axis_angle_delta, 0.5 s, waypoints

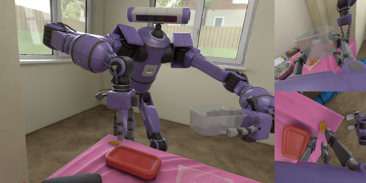R 524 -295 50, 4 5 -100, -83 56 0, 20. L 722 -42 149, 0 -100 0, -100 0 -8, 74. Camera 1087 -468 356, -91 35 -23, 34 94 8

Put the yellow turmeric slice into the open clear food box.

right position: -0.5 -0.4 0.0; rotation: -0.84 0.54 -0.01 3.7; gripper: 3.8
left position: 0.0 0.0 0.0; rotation: -0.95 -0.16 -0.25 0.1; gripper: 6.2
